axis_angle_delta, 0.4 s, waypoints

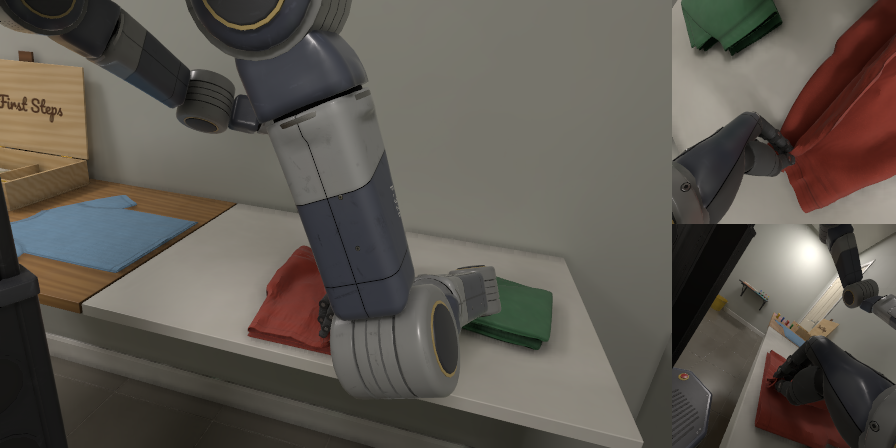R 308 -121 35, -21 51 -83, -31 77 56, 0, tips 13 38 124, 22 48 125, 3 50 127, -13 47 121, -27 49 109. L 543 35 38, -21 52 -83, -31 77 56, 0, tips 17 -39 125, 22 -53 126, 8 -52 126, -13 -47 121, -27 -49 109. Base. Camera -186 -479 462, 75 54 -37, 61 -79 7

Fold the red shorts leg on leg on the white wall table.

right position: -0.1 0.1 0.0; rotation: -0.98 0.08 -0.17 0.3; gripper: 0.1; thumb: 0.8 3.7 -2.0; index: -0.4 -2.2 -1.1; middle: 0.2 -1.3 -0.8; ring: 0.0 -0.1 0.1; little: 0.0 0.0 0.0
left position: -0.1 0.2 0.0; rotation: -0.94 -0.30 -0.16 0.6; thumb: 0.3 -4.2 -2.3; index: -0.3 2.3 -1.1; middle: -0.3 1.1 -0.6; ring: 0.0 -0.1 0.1; little: 0.0 0.0 0.0
base: 0.0 0.0 0.0
